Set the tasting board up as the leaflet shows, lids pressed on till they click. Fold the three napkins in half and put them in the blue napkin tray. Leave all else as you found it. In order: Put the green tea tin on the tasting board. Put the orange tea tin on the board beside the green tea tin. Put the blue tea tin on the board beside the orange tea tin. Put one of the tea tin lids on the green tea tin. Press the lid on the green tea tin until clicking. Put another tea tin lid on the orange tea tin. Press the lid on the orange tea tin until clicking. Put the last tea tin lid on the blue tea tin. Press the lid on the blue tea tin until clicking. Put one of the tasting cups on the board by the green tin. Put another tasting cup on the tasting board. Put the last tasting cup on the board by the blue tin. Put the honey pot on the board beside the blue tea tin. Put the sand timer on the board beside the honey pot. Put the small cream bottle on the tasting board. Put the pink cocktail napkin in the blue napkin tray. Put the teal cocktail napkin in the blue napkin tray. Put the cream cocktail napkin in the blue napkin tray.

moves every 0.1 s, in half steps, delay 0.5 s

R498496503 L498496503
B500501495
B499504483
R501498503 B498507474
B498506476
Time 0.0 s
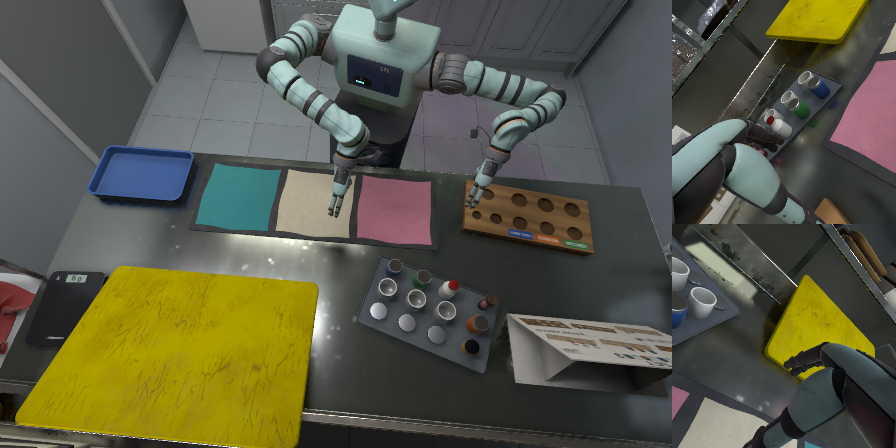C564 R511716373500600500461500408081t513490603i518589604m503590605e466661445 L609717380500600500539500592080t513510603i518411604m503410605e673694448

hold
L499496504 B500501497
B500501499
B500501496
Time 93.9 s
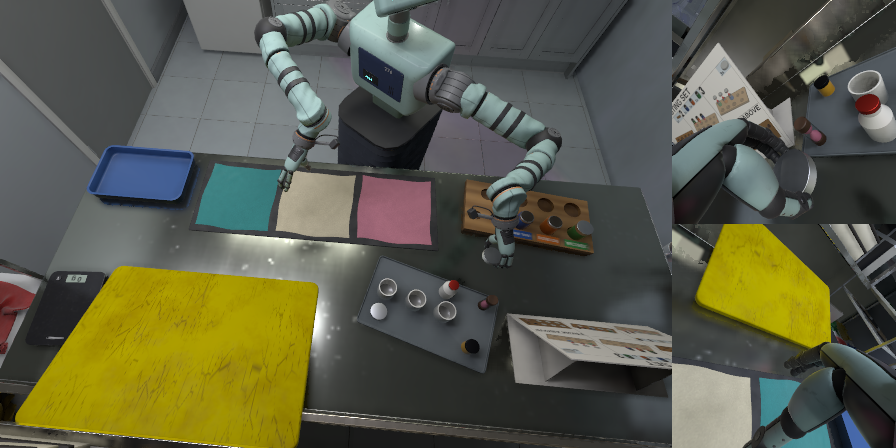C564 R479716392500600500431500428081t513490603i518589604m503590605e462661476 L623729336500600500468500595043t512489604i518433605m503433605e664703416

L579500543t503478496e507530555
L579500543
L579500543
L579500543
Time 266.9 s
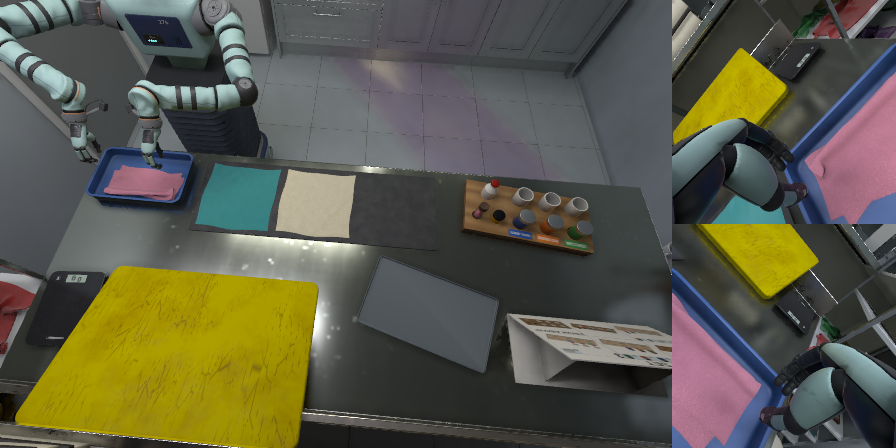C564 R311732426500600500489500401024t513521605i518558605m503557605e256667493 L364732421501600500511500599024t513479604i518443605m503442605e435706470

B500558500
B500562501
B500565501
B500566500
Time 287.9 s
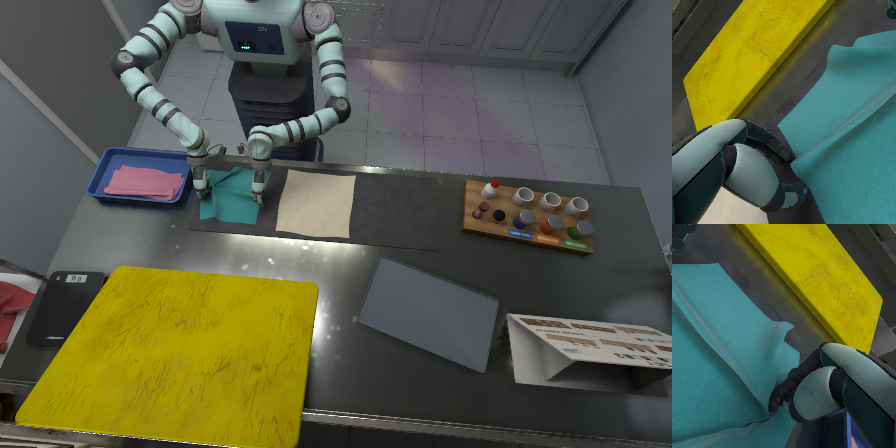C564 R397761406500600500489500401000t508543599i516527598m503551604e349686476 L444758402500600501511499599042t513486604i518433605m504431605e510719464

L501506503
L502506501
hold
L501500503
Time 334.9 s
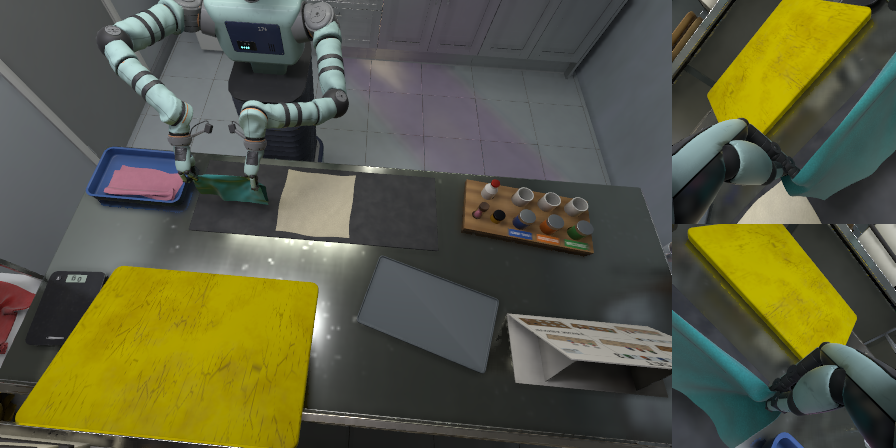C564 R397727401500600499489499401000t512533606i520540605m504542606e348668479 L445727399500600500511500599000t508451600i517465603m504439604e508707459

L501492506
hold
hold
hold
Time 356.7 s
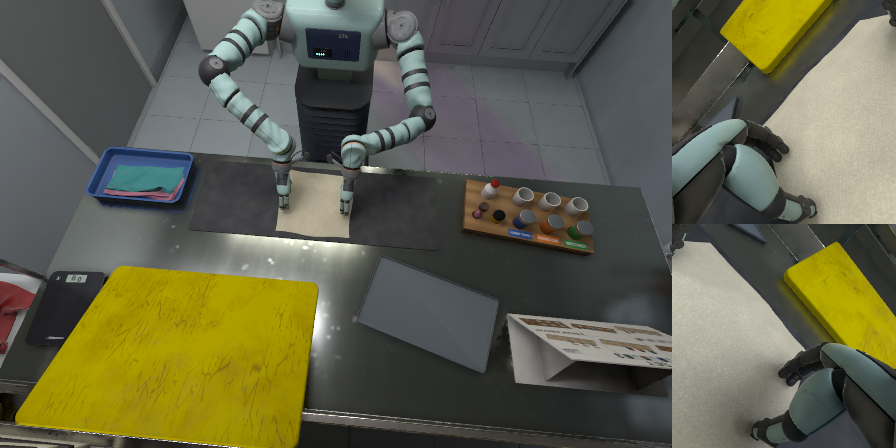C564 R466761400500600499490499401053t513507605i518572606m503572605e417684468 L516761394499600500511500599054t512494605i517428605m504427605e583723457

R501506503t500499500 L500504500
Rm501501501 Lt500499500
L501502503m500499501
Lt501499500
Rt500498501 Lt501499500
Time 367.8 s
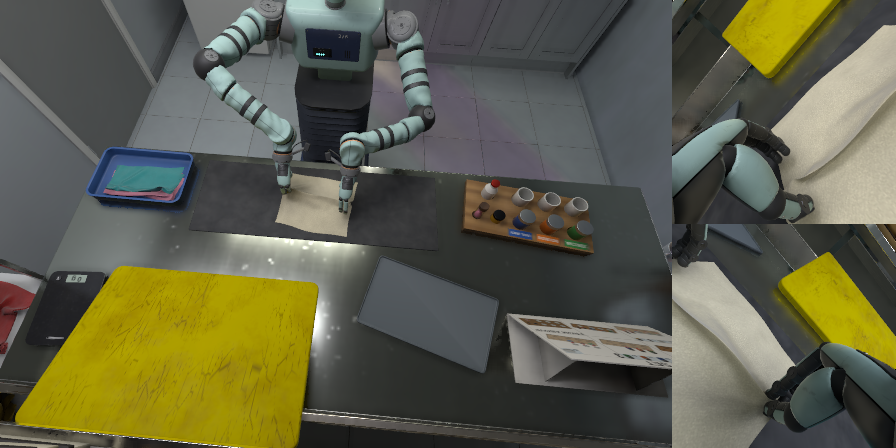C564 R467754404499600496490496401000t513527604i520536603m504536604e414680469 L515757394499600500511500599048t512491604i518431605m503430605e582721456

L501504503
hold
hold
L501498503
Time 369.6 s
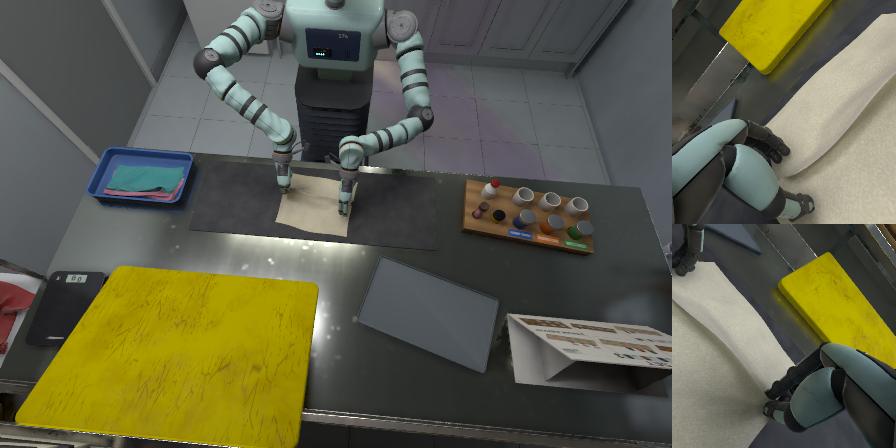C564 R467754404499600496490496401000t513527604i520536603m505536604e414680469 L515761393500600500511500599048t513491605i518430605m504430605e581723456

Lt501493500i500509500m500509500
Lt502485500i500510501m500511501
Li500510501
L501506503i500509500m500512500
Lm500513499
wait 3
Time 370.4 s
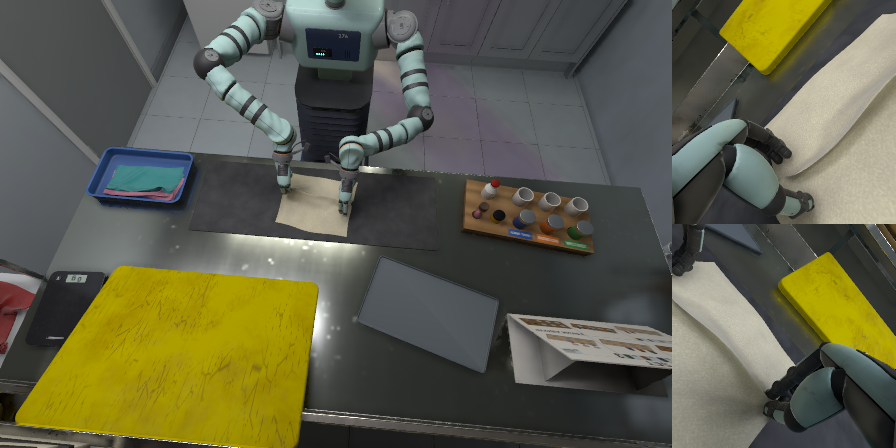C564 R467754404499600496490496401000t513527604i520536603m504536604e414680469 L515760393500600499511501599036t514483605i518438606m503432606e581722456

hold
hold
L503504507
L503502507
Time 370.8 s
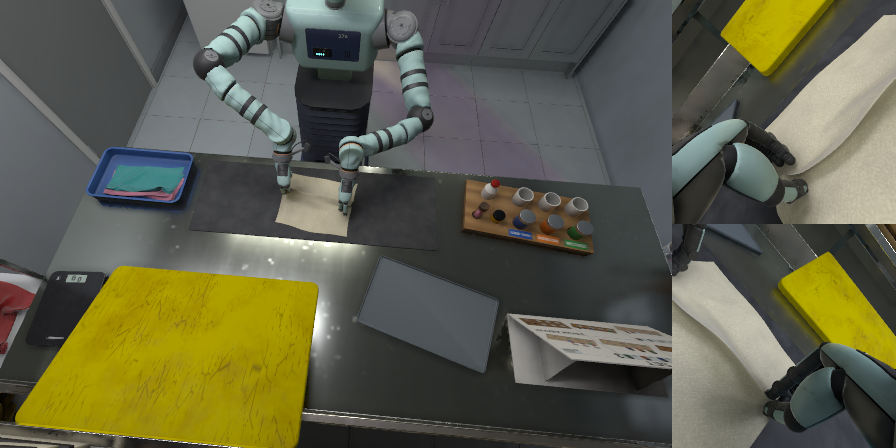C564 R467755404499600496490496401000t513527604i520536603m504536604e414680469 L515760393500600499511501599023t515476605i518446606m503435607e581722456

L501500506
hold
hold
hold
hold
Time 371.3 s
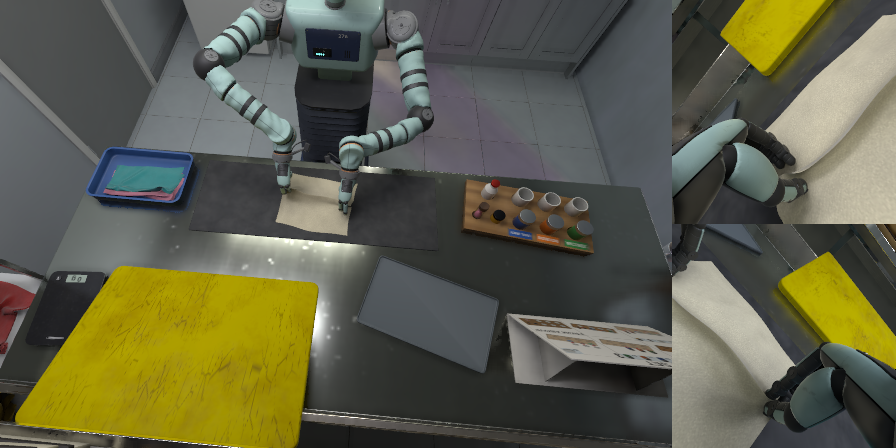C564 R467755404499600496490496401000t513527604i520536603m504536604e414680469 L515760393500600499511501599020t515476605i518446605m503440606e581722456

Lt498497500i500503500m500504499
Lt498495500i500506500m500507499
Lt499494500
Lt499494500i500506500m500505500
Lt499493499i500506499m500505500
Lt499492499i500506500m500505500
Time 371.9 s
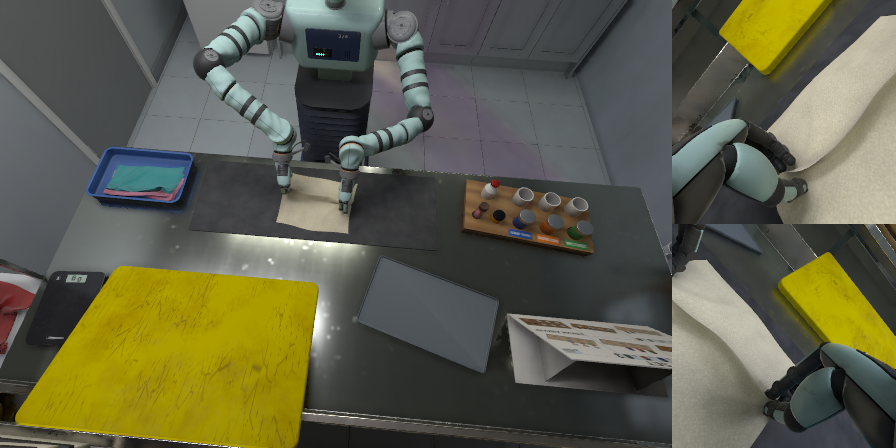C564 R467754404499600496490496401000t513527604i520536603m504536604e414680469 L515760393500600500511500599017t514475605i518447605m503444606e581722456

Lt500492499i500506499m500505500
Li500506499m500505500
Lt500498499i500506498m500506500
Lm501506499
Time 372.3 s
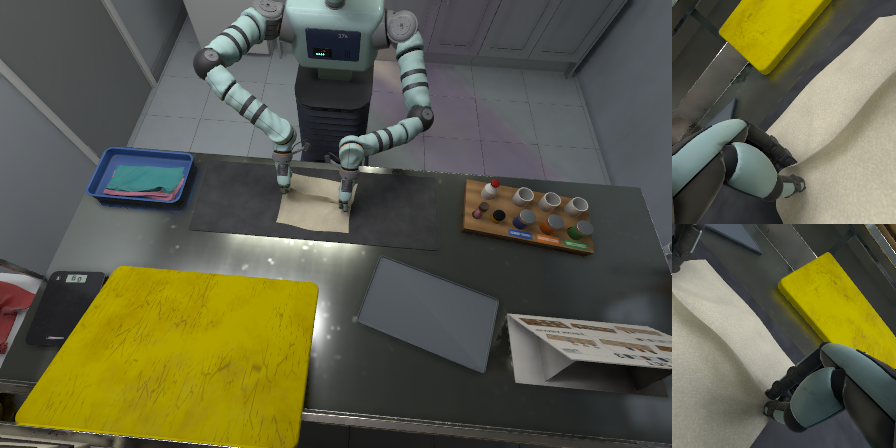C564 R467754404499600496490496401000t513527604i520536603m505536604e414680469 L515760394500600500511500599006t513471605i518454606m503451605e581722456

Lt500493498i499503499m501502499
Lt501486496i499505498m501502498
Lt501480493i499509496m500504497
Lt502477492i499513495m500506497
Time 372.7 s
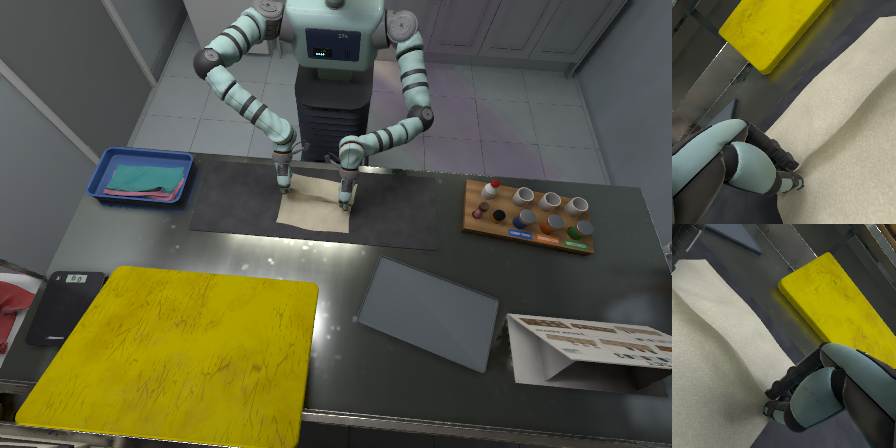C564 R467754404499600496490496401000t513527604i520536603m504536604e414680469 L515760393500600500511500599001t513470606i518456606m503456606e581722456

hold
hold
Lt502479492i494509496m501507497
hold
Li495510496
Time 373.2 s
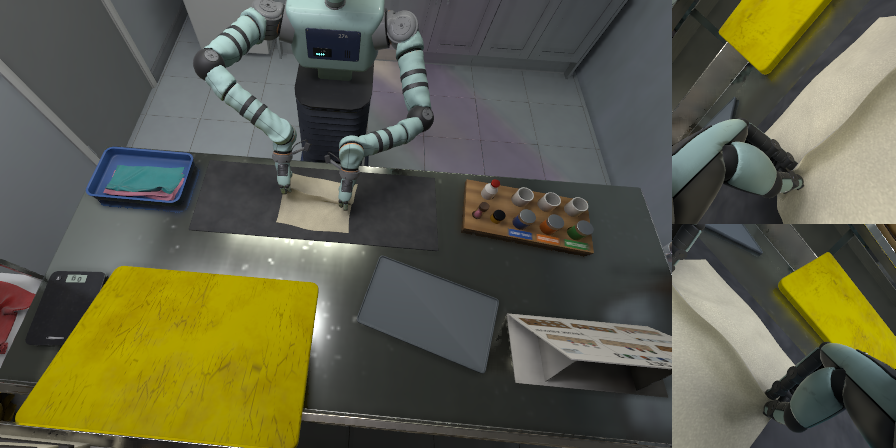C564 R467754404499600496490496401000t513527604i520536603m504536604e414680469 L515760394500600500511500599000t513469605i520458605m503457606e581722456

Li497512494
hold
hold
Li495509496
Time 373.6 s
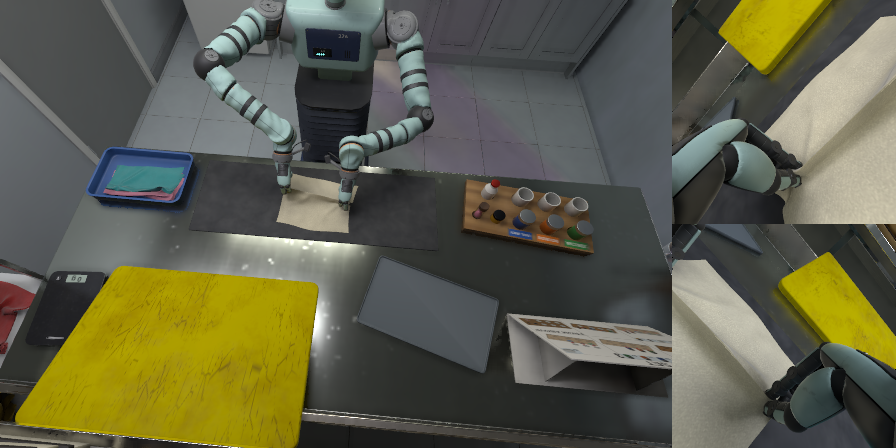C564 R467754404499600496490496401000t513527604i520536603m504536604e414680469 L515760393500600500511500599000t511466605i519458605m503457606e581722456

hold
R499496502
R499492502 L501494503
R500486500 L502488504
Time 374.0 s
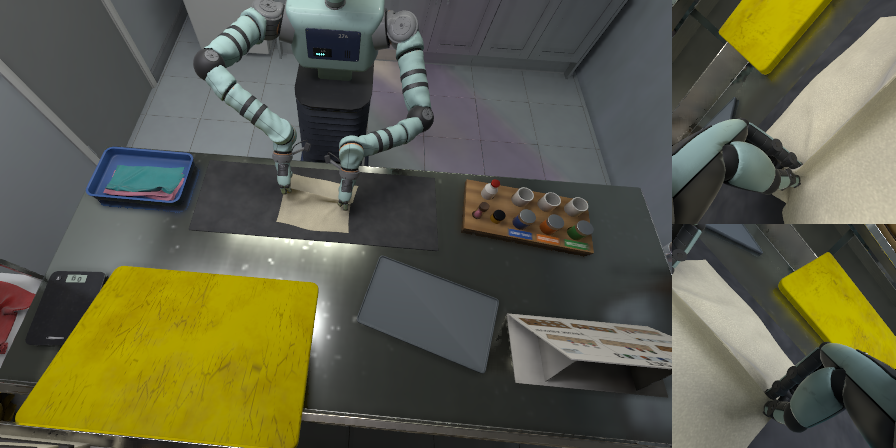C564 R467754404499600496490496401000t513527604i520536603m504536604e415680469 L515760393500600500511500599000t511466605i522461605m504457606e581722456

R498482499 L504480505
R498478499503500499500 L503472507
R500472500 L502466508
R499470497 L502462508499500502500
R499468497 L502460508
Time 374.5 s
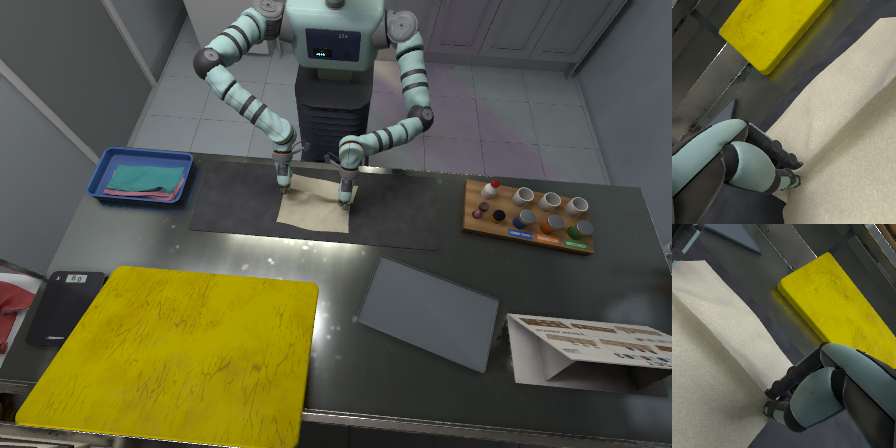C564 R467753404499600496490496401000t513527604i520536603m504536604e414679469 L515760394500600500511500599000t511466605i522461605m504457606e581722456

R499466497503502499500 L502460508
R499464497 L502462508
R498464499 L501462506
R500466500 L501460506
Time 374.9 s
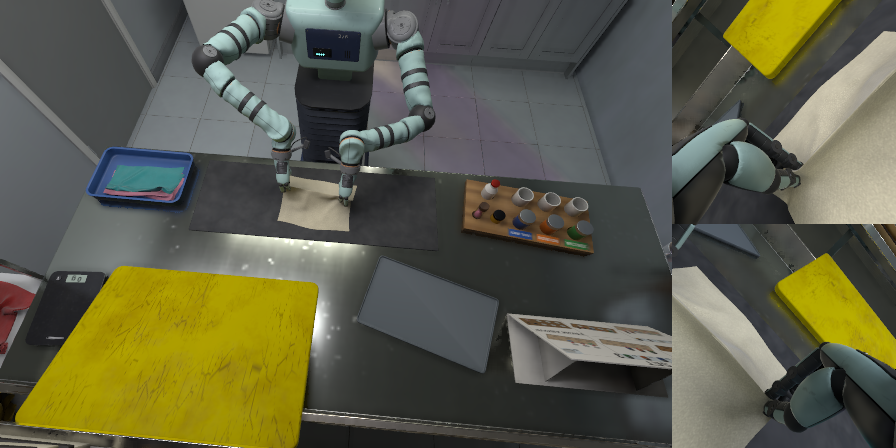C564 R467748403500600497490497401000t513527604i520536603m504536604e414676470 L515753395500600500511500599000t511466605i522461605m504457606e582720455

R500466500502500501500 L501460506
R499466502 L501462506
R499466502 L501460506
R501466503501500498500 L501460506
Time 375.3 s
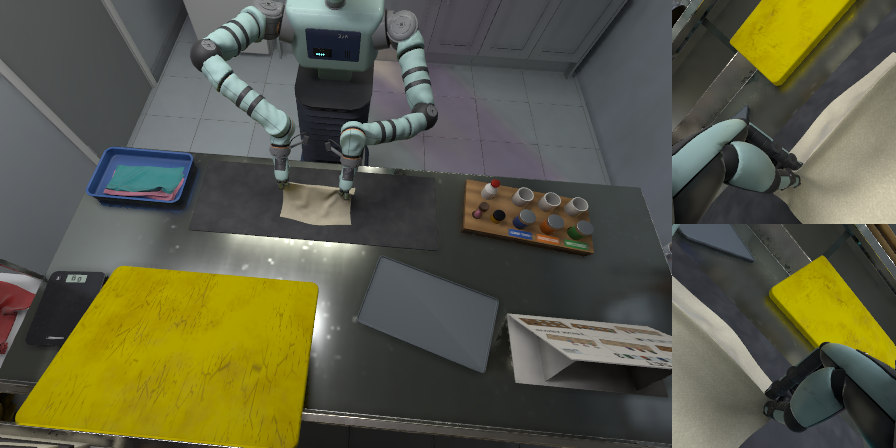C564 R467741402500600499489499401000t513527604i520536603m504536604e414672471 L515745396499600500511500599000t511466605i522461605m504457606e583717454

R499466504 L502462508
R500466507 L502462511
R502468511 L502462511
R502468511 L503464514
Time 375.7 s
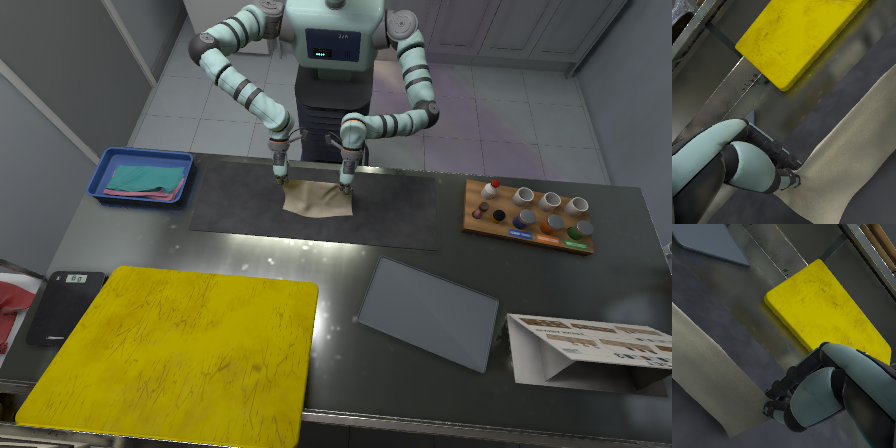C564 R467735402500600499489499401000t513527604i520536603m504536604e414668472 L515737397499600500511500599000t511466605i522461605m504457606e583713453

R501472510 L503466517
R501478510 L503470517
R501480510 L501476513
R500484507 L501482510
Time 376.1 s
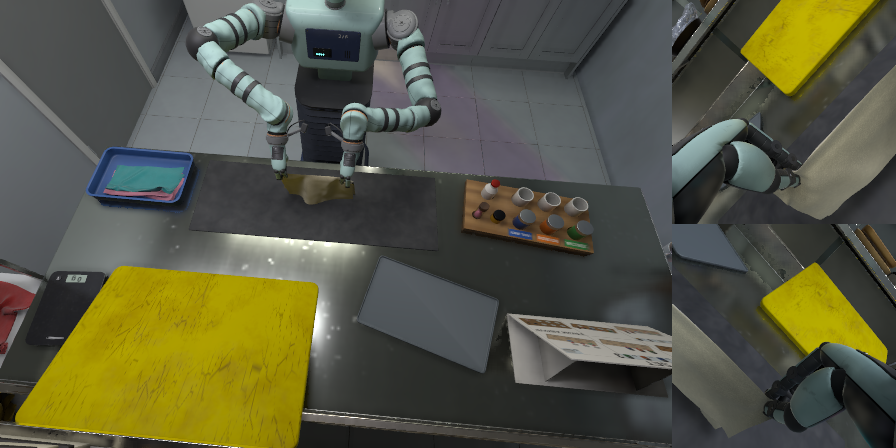C564 R467728403500600500489500401000t513527604i520536603m504536604e414664473 L515730398500600500511500599000t511466605i522461605m504457606e583709452

R499488504 L502488508
R499494504 L501492506
hold
hold
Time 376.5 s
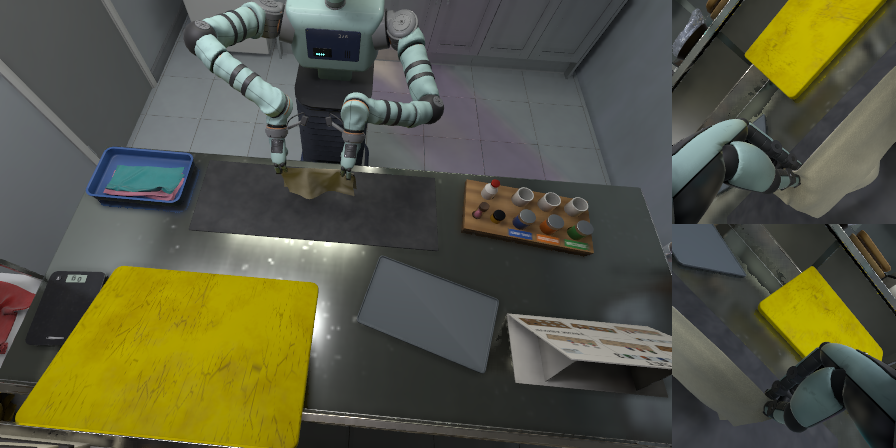C564 R467723405500600500489500401000t513527604i520536603m504536604e413661475 L516724401500600500511500599000t511466605i522461605m504457606e584705451

R501496503
hold
hold
hold
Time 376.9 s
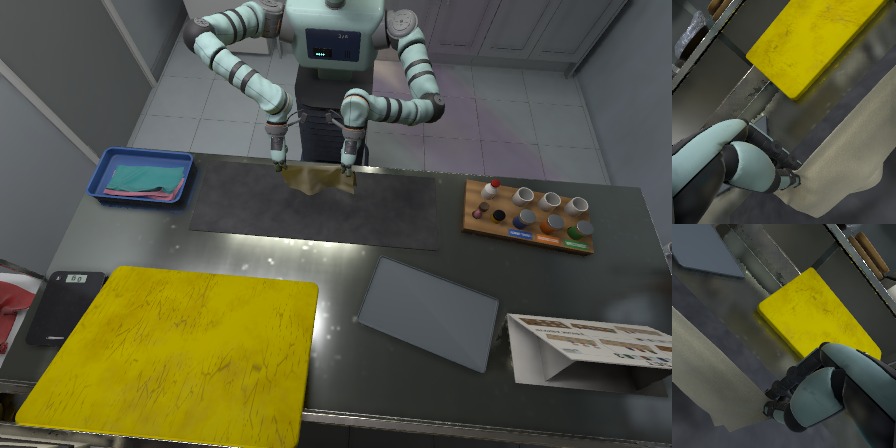C564 R467722405500600500489500401000t513527604i520536603m504536604e413661475 L516722402500600500511500599000t511466605i522461605m504457606e584705451

hold
hold
hold
hold
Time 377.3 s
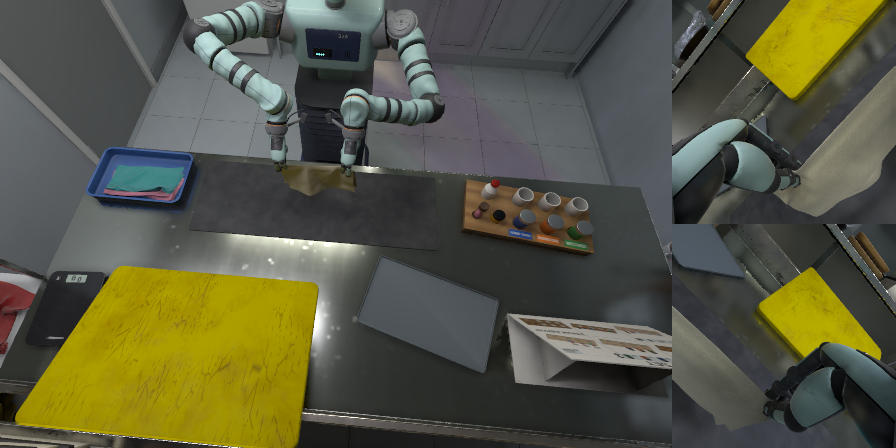C564 R467722405500600500489500401000t513527604i520536603m504536604e413661475 L516722402500600500511500599000t511466605i522461605m504457606e584705451

R501496510 L503496509
R502496518 L504496519
R503496528 L503496528
R504496537 L504496537
R506498545 L506496545
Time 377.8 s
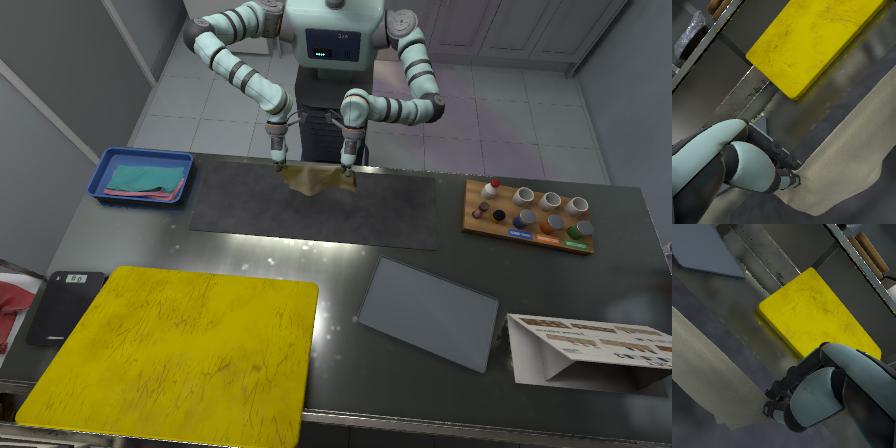C564 R467722405500600500489500401000t513527604i520536603m504536604e413661475 L516722402500600500511500599000t511466605i522461605m504457606e584705451

R504498551 L505496549
R506496552 L506496552
R506496552 L506496552
R506496552502498501500 L506496552
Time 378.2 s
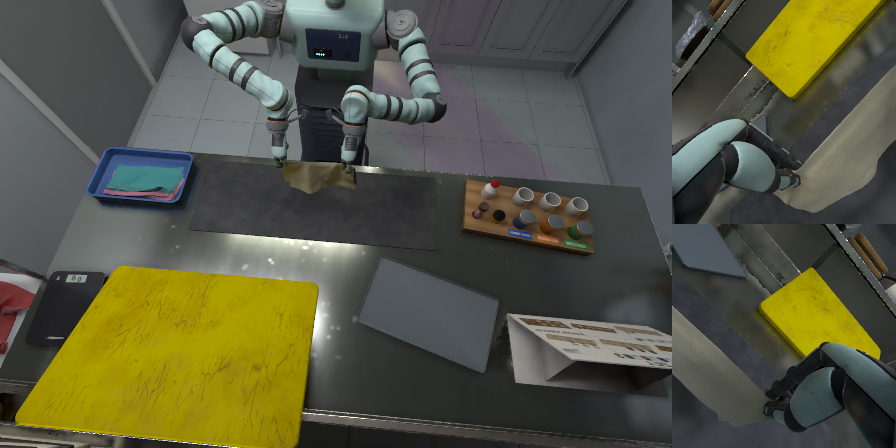C564 R468722410500600500489500401000t513527604i520536603m504536604e411659477 L517722407500600499511501599000t511466605i522461605m504457606e587704451

R506496552 L505496554
R508496553 L506494552501500498500
R508496553 L506494552
R506496552 L506496552e509486501
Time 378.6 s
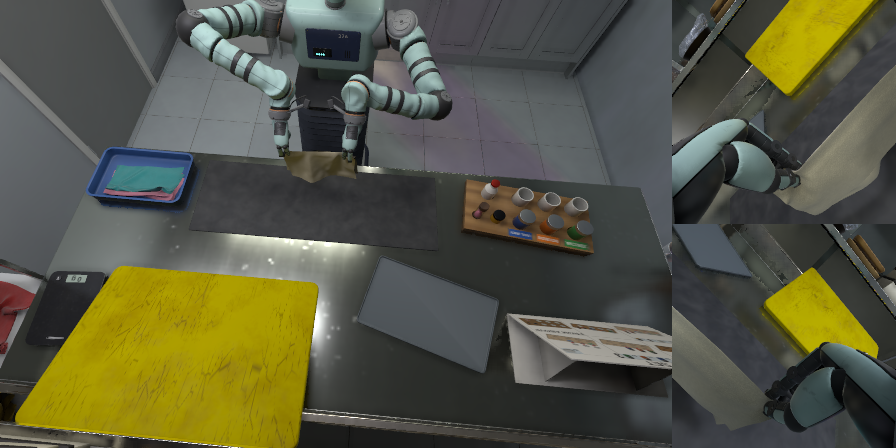C564 R469722421500600499489499401000t513527604i520536603m504536604e408657480 L518722418499600499511501599000t511466605i522461605m504457606e591702452

R504498551 L504496551e507486500
R504498544 L504496544e504484501
R505496535 L504496534
R504496527 L502496526
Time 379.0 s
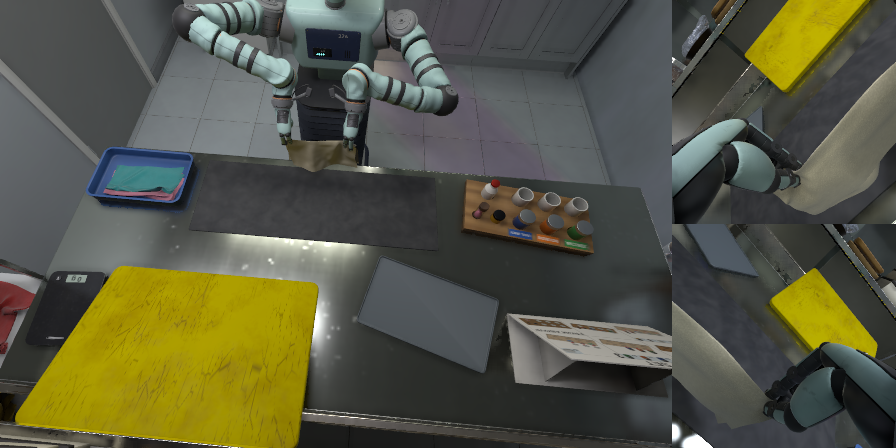C564 R470721433500600500489500401000t513527604i520536603m504536604e406655483 L519722429500600499511501599000t511466605i522461605m504457606e594697453

R502498518 L502498518
L502496511
hold
hold
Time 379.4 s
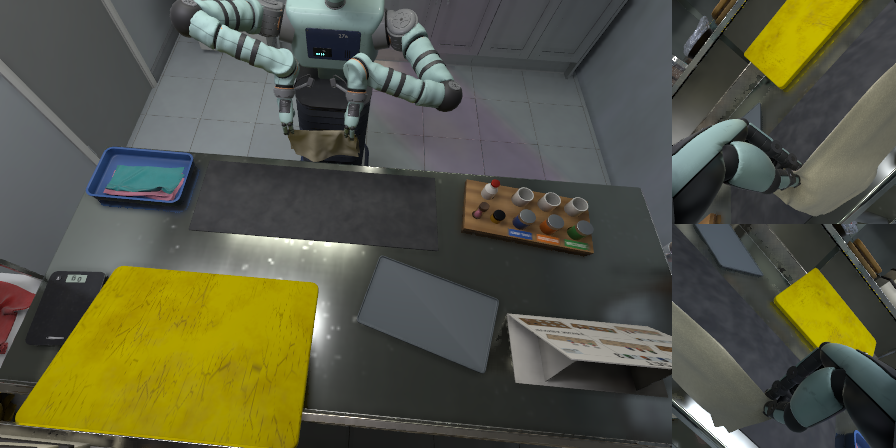C564 R471721442500600500489500401000t513527604i520536603m504536604e406653485 L520721438500600499511501599000t511466605i522461605m504457606e595693453

hold
hold
hold
hold
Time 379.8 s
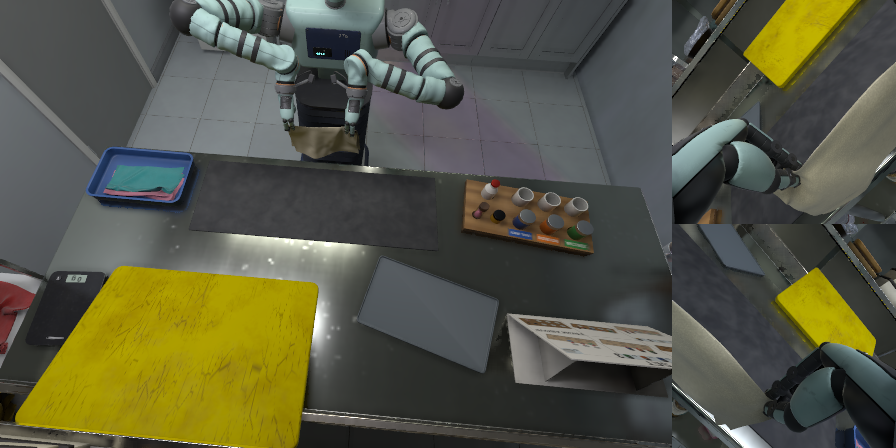C564 R472721444500600500489500401000t513527604i520536603m504536604e405653485 L520722441500600500511500599000t511466605i522461605m504457606e595692453

B500496500
B500489500
B500482500
B500475500
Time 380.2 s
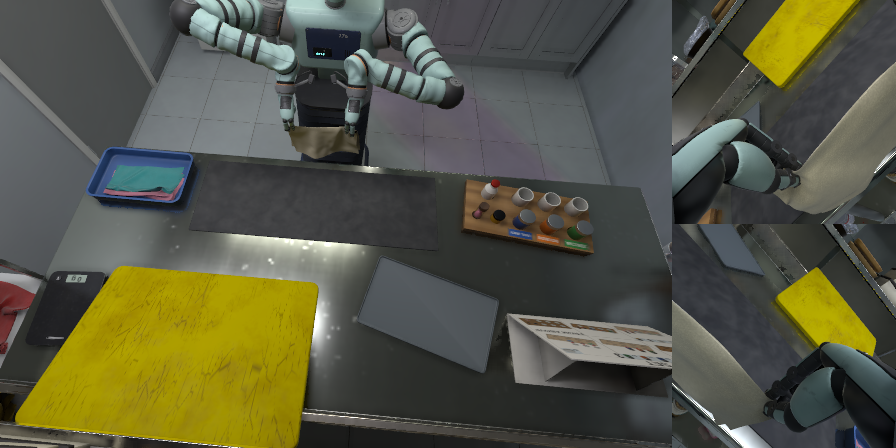C564 R472721444500600500489500401000t513527604i520536603m504536604e405653485 L520722441500600500511500599000t511466605i522461605m504457606e595692453

B500468500
R495498504 B499462500
B499456500
B500451500
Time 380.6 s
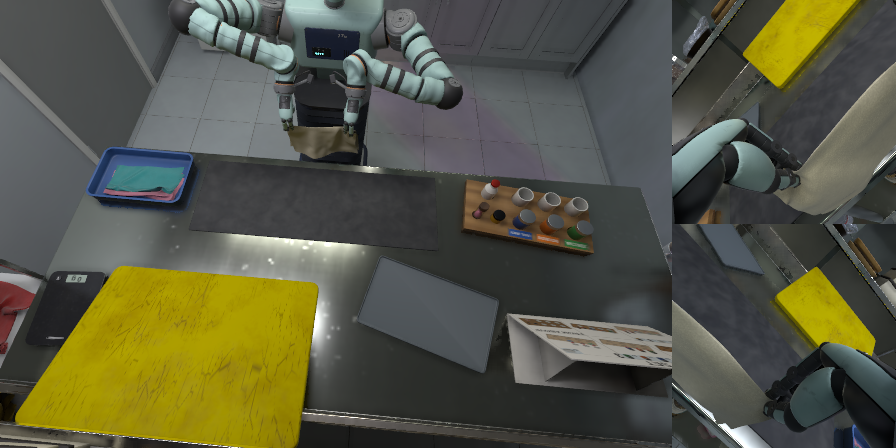C564 R469721444499600500489500401000t513527604i520536603m504536604e401653486 L517722441500600500511500599000t511466605i522461605m504457606e591692453

B500447500
B499442500
B499437501
B500434501
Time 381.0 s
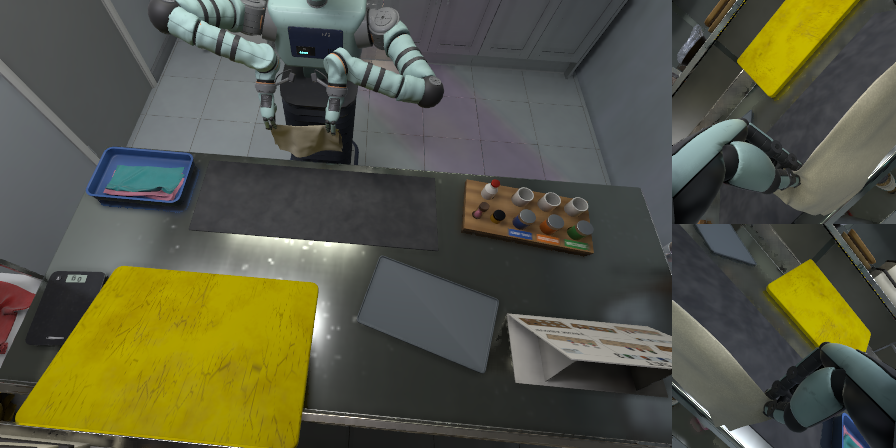C564 R452721447500600500489500401000t513527604i520536603m504536604e385653488 L500722443500600500511500599000t511466605i522461605m504457606e575691455

B500432500
B499430500
B499429500
B499429500
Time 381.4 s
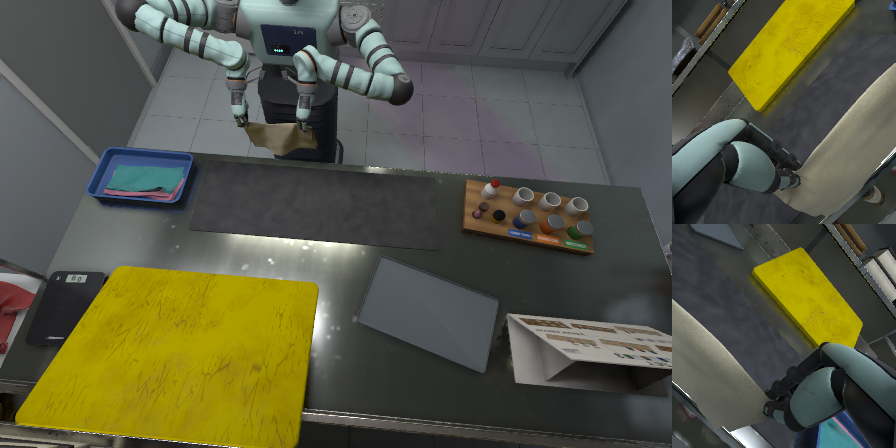C564 R427721449500600500490500401000t513527604i520536603m504536604e360653490 L475722446500600500511500599000t511466605i522461605m504457606e550692458

B499429500
B499430500
B500432500
B500434500
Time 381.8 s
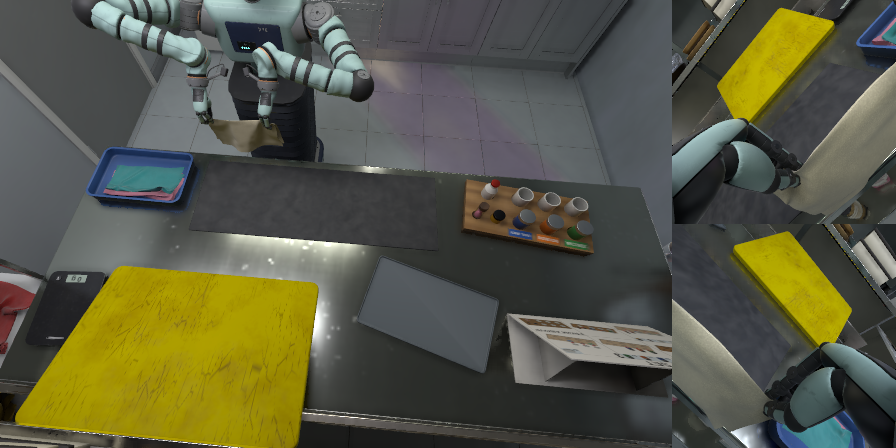C564 R396721453500600500490500401000t513527604i520536603m504536604e330653494 L444722449500600500511500599000t511466605i522461605m504457606e519692462

B499438500
B499441501
B500446501
B500451500
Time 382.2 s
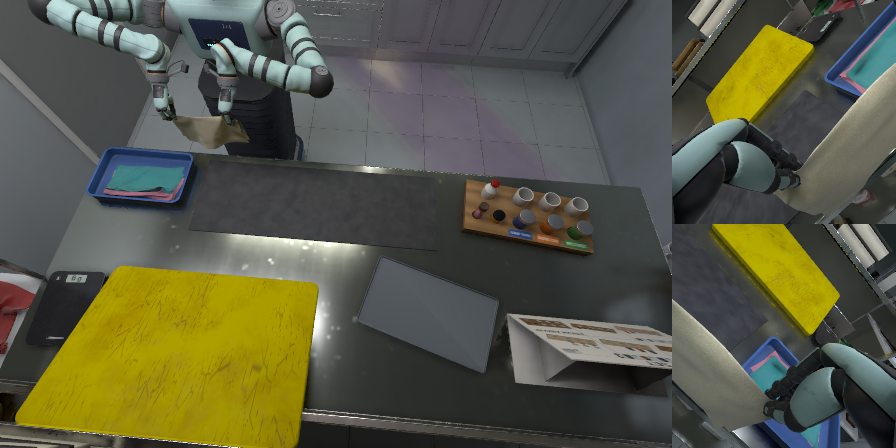C564 R365721457500600500490500401000t513527604i520536603m504536604e299653497 L413721453500600500511500599000t511466605i522461605m504457606e489692465

B499456500
B499461500
B500468500
B500475500
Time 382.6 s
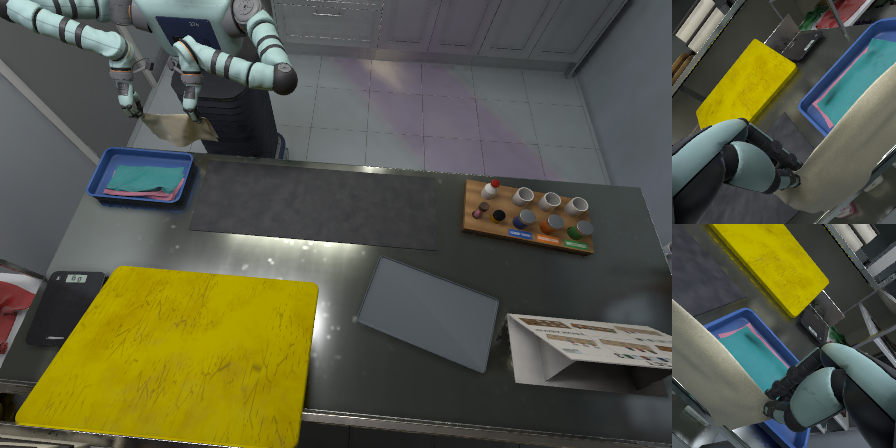C564 R339721460500600500490500401000t513527604i520536603m504536604e273653500 L387721456500600500510500599000t511466605i522461605m504457606e463691469

B500482500
B500489500
hold
hold
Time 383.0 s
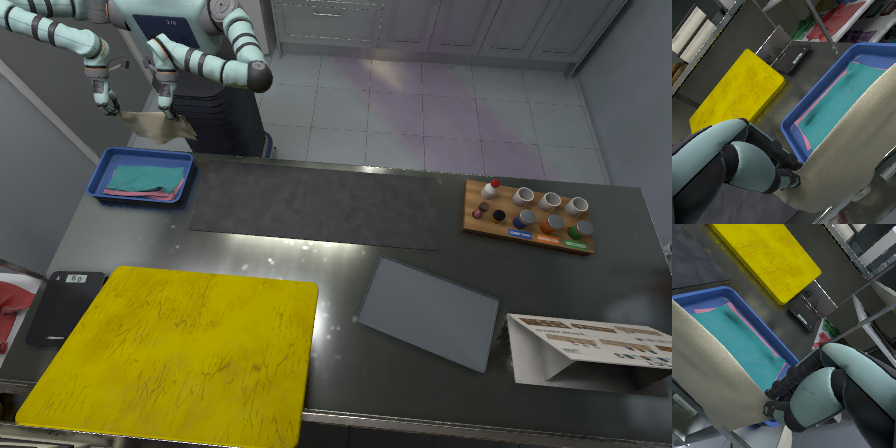C564 R321721462500600500490500401000t513527604i520536603m504536604e256653502 L370721458501600500510500599000t511466605i522461605m504457606e446692471

hold
hold
hold
hold
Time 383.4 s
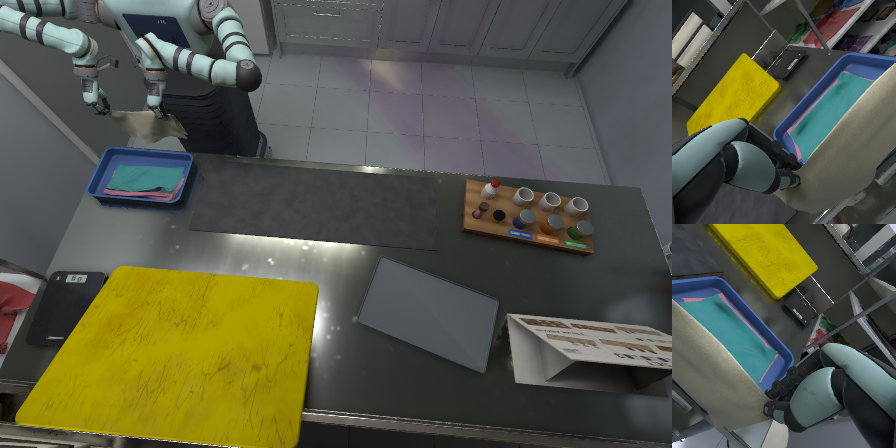C564 R316721462500600500490500401000t513527604i520536603m504536604e250653503 L365722459500600500510500599000t511466605i522461605m504457606e440692471

hold
hold
hold
hold
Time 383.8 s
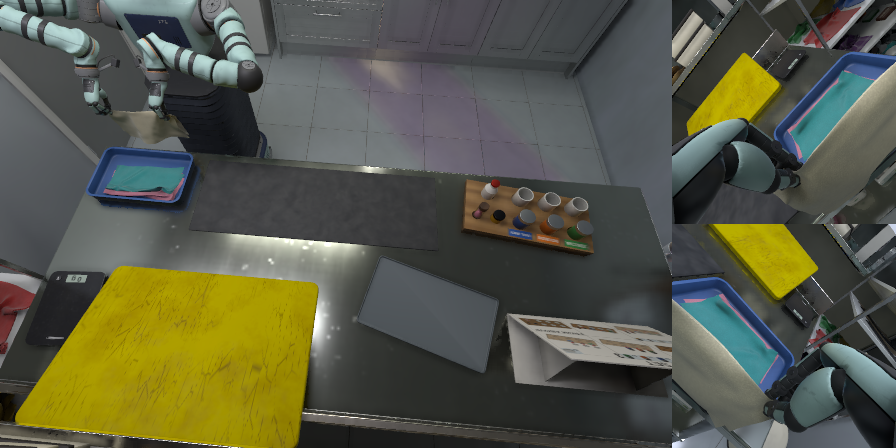C564 R317721462500600500490500401000t513527604i520536603m504536604e250653503 L365722459500600500511500599000t511466605i522461605m504457606e440692471

hold
R499502502 L499502502
R499506502 L499506502
R502512501 L501512503
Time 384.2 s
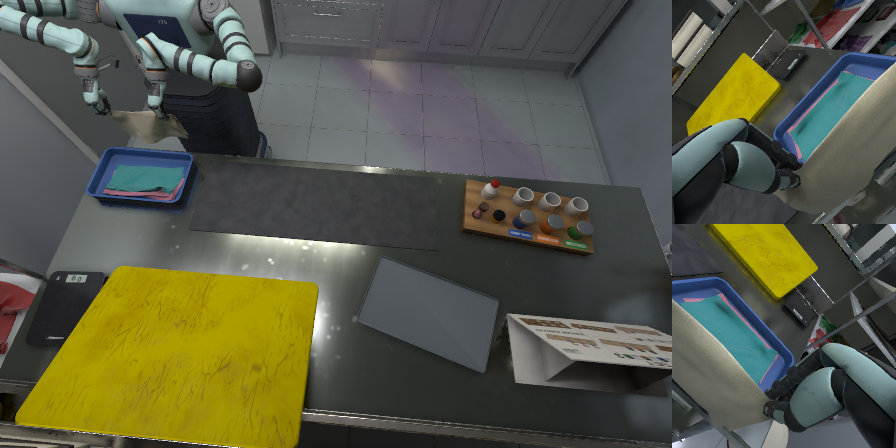C564 R317721462500600500490500401000t513527604i520536603m504536604e250653503 L365722459500600500510500599000t511466605i522461605m504457606e440692471

R502516501 L502516501
R501520498 L500522500
R501524498 L501524498
R501524496 L501522496
R498520492498502499500 L498520492
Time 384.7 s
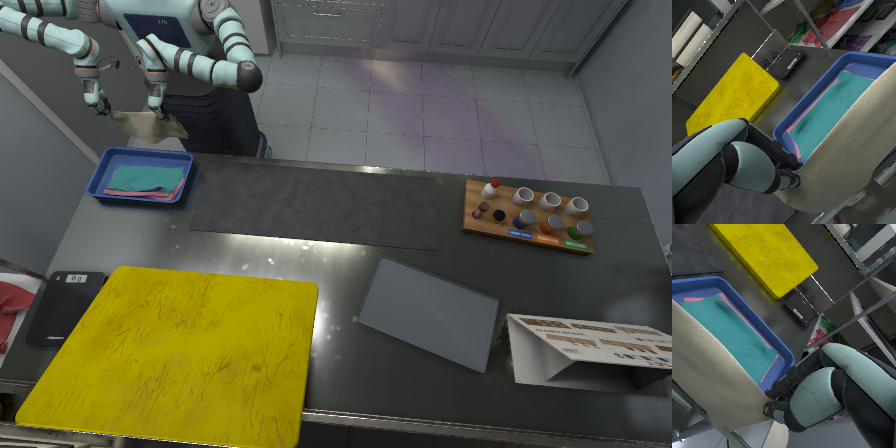C564 R317723462500600500490500401000t513527604i520536603m504536604e251654502 L365723459500600500510500599000t511466605i522461605m504457606e440693471

R497518486 L497516486e497536505
R498514482 L499512480
R498510477 L498510477
R499510476 L497510476
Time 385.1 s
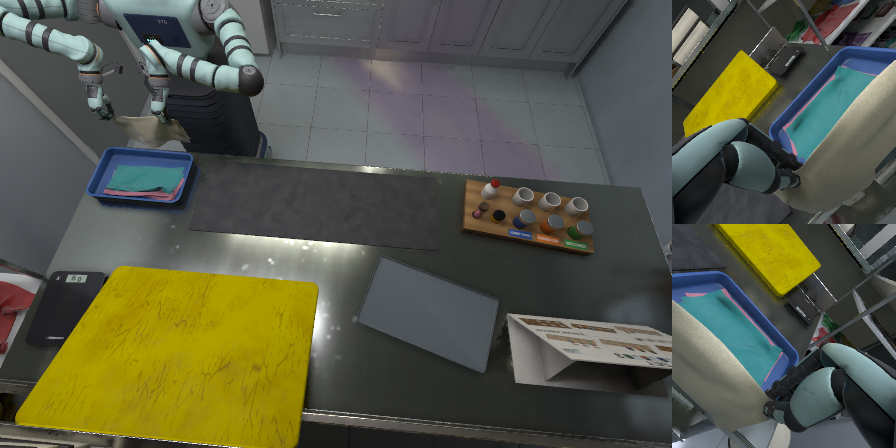C564 R317728461500600500490500401000t513527604i520536603m504536604e251657499 L365728458500600500510500599000t511466605i522461605m504457606e441698472

R497510476 L497508476
R497508476 L497508476
R497508476 L497508476
R498508474 L497510476
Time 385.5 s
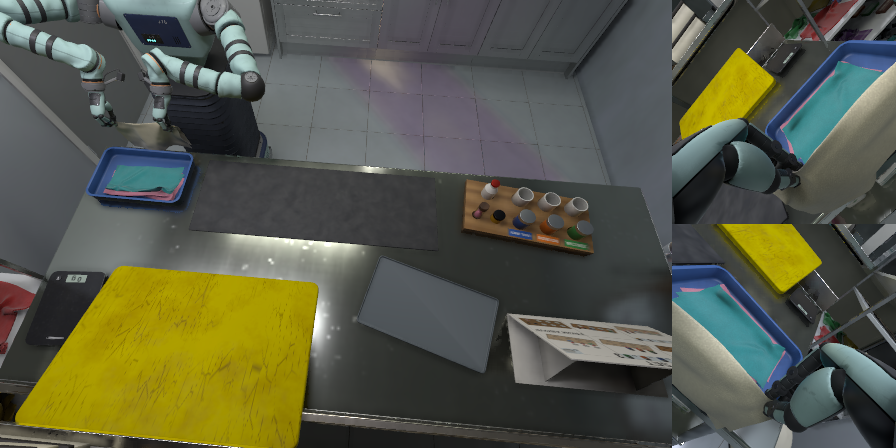C564 R316732457500600500489500401000t513527604i520536603m504536604e252660498 L365732454500600500510500599000t511466605i522461605m504457606e440704473

R498508474 L498510474
R497510476 L499508476
R497510476 L498508477
R498508474 L497510476
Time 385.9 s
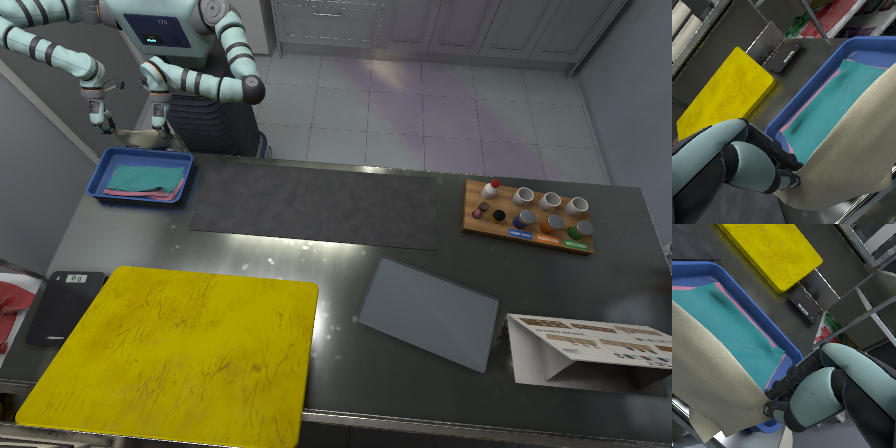C564 R316735451500600500489500401000t513527604i520536603m504536604e253662496 L364735448500600500510500599000t511466605i522461605m504457606e439708473

R497508476 L497510476
R497510476 L497508476
R497510476 L497508476
R497510476 L497510476
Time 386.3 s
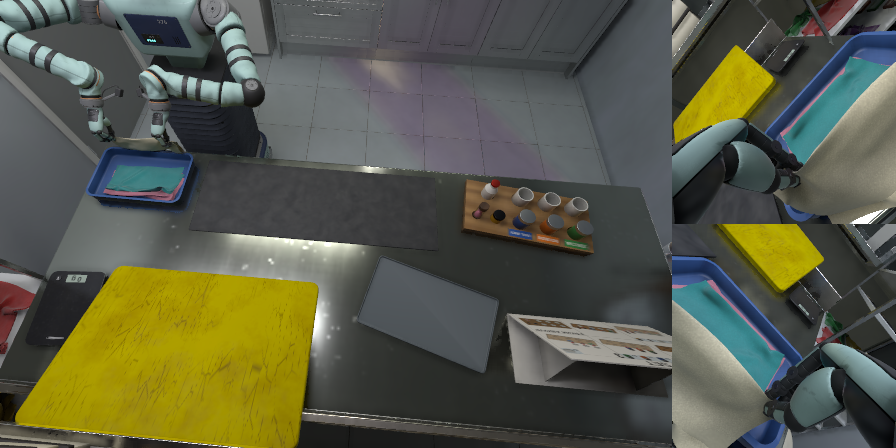C564 R315738445500600500489500401000t513527604i520536603m504536604e254665494 L364738442500600500511500599000t511466605i522461605m504457606e438711474

R497510476 L498510477
R497510476 L498510477
R498510474 L498510474
R498510474 L498510474
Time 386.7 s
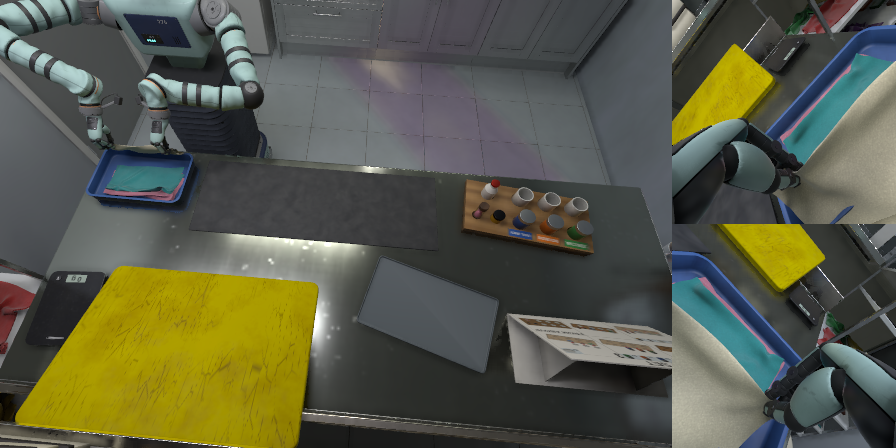C564 R315740439500600500489500401000t513527604i520536603m504536604e255667492 L363740436500600500510500599000t511466605i522461605m504457606e437713474

R497510476 L498510477
R496510478 L498510477
R498510477 L497510479
R498512477 L497510479
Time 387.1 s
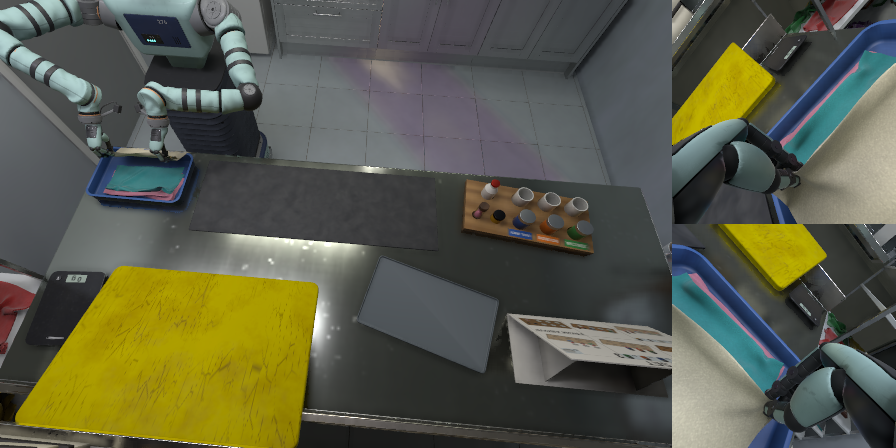C564 R314743433500600500489500401000t513527604i520536603m504536604e256670491 L362743430500600500510500599000t511466605i522461605m504457606e435715474

R497512476 L498512477
R497512476 L497512476
R498512477 L498512477
R497512479 L498512477
